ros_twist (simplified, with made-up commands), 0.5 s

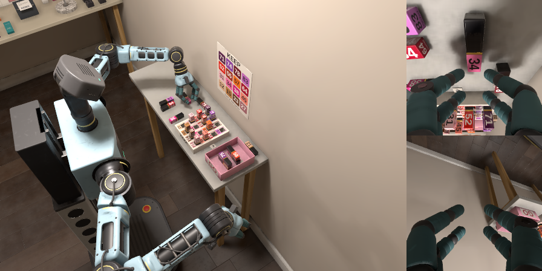R 374 -432 186, 41 22 -88, -48 88 0, 27, tips 19 -22 131, 19 21 131, -19 21 131, -19 -21 131. L 508 277 43, 4 -45 -89, 100 8 0, 26, tips 19 21 131, 19 -21 131, -19 -21 131, -19 21 131. Base. Camera 123 -836 1228, 23 58 -78, 91 -42 -4

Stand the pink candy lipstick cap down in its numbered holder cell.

right_twist: {linear: {x: 0.000, y: 0.000, z: 0.000}, angular: {x: 0.00, y: 0.00, z: 0.00}}
right_gripper: {position: 0.027}
right_thumb: {thumb_x: 0.000, thumb_y: 0.000, thumb_z: 0.000}
right_index: {index_x: 0.000, index_y: 0.000, index_z: 0.000}
right_middle: {middle_x: 0.000, middle_y: 0.000, middle_z: 0.000}
right_ring: {ring_x: 0.000, ring_y: 0.000, ring_z: 0.000}
left_twist: {linear: {x: -0.001, y: 0.001, z: -0.018}, angular: {x: 0.00, y: 0.01, z: 0.00}}
left_gripper: {position: 0.026}
left_thumb: {thumb_x: 0.000, thumb_y: 0.000, thumb_z: 0.000}
left_index: {index_x: 0.000, index_y: 0.000, index_z: 0.000}
left_middle: {middle_x: 0.000, middle_y: 0.000, middle_z: 0.000}
left_ring: {ring_x: 0.000, ring_y: 0.000, ring_z: 0.000}
cmd_vel: {linear: {x: 0.000, y: 0.000}, angular: {z: 0.000}}
